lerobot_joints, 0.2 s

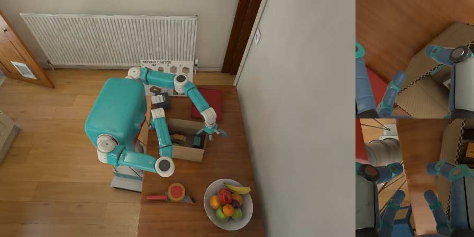R joints 86 27 -60 125 98 -85 161, 232 11 985, -17 23 -96, 67 -69 -28, 44, tips 0 -29 124, 29 0 123, 0 28 123, -29 0 124. L joints 99 17 -74 52 -95 84 -35, 595 8 981, 23 -1 -97, -1 -100 0, 42, tips 0 28 123, 92 0 112, 0 -27 123, -95 0 110. Torso joints 405. Base. Camera 476 -666 2129, -9 55 -83, 99 17 1
{"right_j1.pos": 86.4, "right_j2.pos": 27.0, "right_j3.pos": -60.1, "right_j4.pos": 125.4, "right_j5.pos": 97.9, "right_j6.pos": -85.3, "right_j7.pos": 161.1, "right_grip.pos": 35, "right_thumb_x.pos": 0.0, "right_thumb_y.pos": -28.9, "right_thumb_z.pos": 123.5, "right_index_x.pos": 29.0, "right_index_y.pos": 0.0, "right_index_z.pos": 123.2, "right_middle_x.pos": 0.0, "right_middle_y.pos": 28.3, "right_middle_z.pos": 123.2, "right_ring_x.pos": -29.3, "right_ring_y.pos": 0.0, "right_ring_z.pos": 123.6, "left_j1.pos": 98.6, "left_j2.pos": 16.5, "left_j3.pos": -74.3, "left_j4.pos": 52.1, "left_j5.pos": -95.3, "left_j6.pos": 84.3, "left_j7.pos": -35.0, "left_grip.pos": 33, "left_thumb_x.pos": 0.0, "left_thumb_y.pos": 27.7, "left_thumb_z.pos": 123.3, "left_index_x.pos": 92.3, "left_index_y.pos": 0.0, "left_index_z.pos": 112.0, "left_middle_x.pos": 0.0, "left_middle_y.pos": -27.5, "left_middle_z.pos": 123.3, "left_ring_x.pos": -94.6, "left_ring_y.pos": 0.0, "left_ring_z.pos": 110.1, "t1.pos": 404.8, "forward.pos": 0.0, "left.pos": 0.0, "turn_left.pos": 0.0}

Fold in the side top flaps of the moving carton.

{"right_j1.pos": 83.2, "right_j2.pos": 27.0, "right_j3.pos": -63.5, "right_j4.pos": 125.6, "right_j5.pos": 93.4, "right_j6.pos": -83.7, "right_j7.pos": 159.7, "right_grip.pos": 35, "right_thumb_x.pos": 0.0, "right_thumb_y.pos": -29.5, "right_thumb_z.pos": 123.3, "right_index_x.pos": 29.1, "right_index_y.pos": 0.0, "right_index_z.pos": 123.1, "right_middle_x.pos": 0.0, "right_middle_y.pos": 28.7, "right_middle_z.pos": 123.7, "right_ring_x.pos": -29.5, "right_ring_y.pos": 0.0, "right_ring_z.pos": 123.4, "left_j1.pos": 96.2, "left_j2.pos": 16.8, "left_j3.pos": -75.5, "left_j4.pos": 54.8, "left_j5.pos": -96.7, "left_j6.pos": 82.2, "left_j7.pos": -32.8, "left_grip.pos": 33, "left_thumb_x.pos": 0.0, "left_thumb_y.pos": 27.6, "left_thumb_z.pos": 123.3, "left_index_x.pos": 96.5, "left_index_y.pos": 0.0, "left_index_z.pos": 108.0, "left_middle_x.pos": 0.0, "left_middle_y.pos": -27.8, "left_middle_z.pos": 123.3, "left_ring_x.pos": -96.8, "left_ring_y.pos": 0.0, "left_ring_z.pos": 107.9, "t1.pos": 404.7, "forward.pos": 0.0, "left.pos": 0.0, "turn_left.pos": 0.0}
